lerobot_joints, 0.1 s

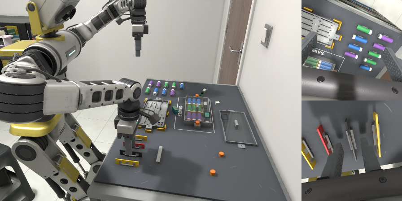R joints 114 66 -125 123 -89 74 -116, 358 -275 44, 0 0 -100, -17 -98 0, 30. L joints 126 46 -98 111 -61 98 -115, 365 173 254, 0 0 -100, 0 100 0, 110. Torso joints 383. Base. Camera 421 -858 516, 0 89 -45, 100 0 1
{"right_j1.pos": 113.8, "right_j2.pos": 65.9, "right_j3.pos": -124.8, "right_j4.pos": 123.0, "right_j5.pos": -88.7, "right_j6.pos": 74.2, "right_j7.pos": -116.1, "right_grip.pos": 27, "left_j1.pos": 125.8, "left_j2.pos": 46.3, "left_j3.pos": -98.0, "left_j4.pos": 111.2, "left_j5.pos": -60.5, "left_j6.pos": 97.9, "left_j7.pos": -114.7, "left_grip.pos": 100, "t1.pos": 382.9, "forward.pos": 0.0, "left.pos": 0.0, "turn_left.pos": 0.0}

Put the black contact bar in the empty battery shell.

{"right_j1.pos": 112.3, "right_j2.pos": 65.8, "right_j3.pos": -125.3, "right_j4.pos": 123.0, "right_j5.pos": -90.5, "right_j6.pos": 72.6, "right_j7.pos": -115.6, "right_grip.pos": 27, "left_j1.pos": 125.8, "left_j2.pos": 46.3, "left_j3.pos": -98.0, "left_j4.pos": 111.2, "left_j5.pos": -60.5, "left_j6.pos": 97.9, "left_j7.pos": -114.7, "left_grip.pos": 100, "t1.pos": 383.0, "forward.pos": -0.2, "left.pos": 0.0, "turn_left.pos": 0.0}
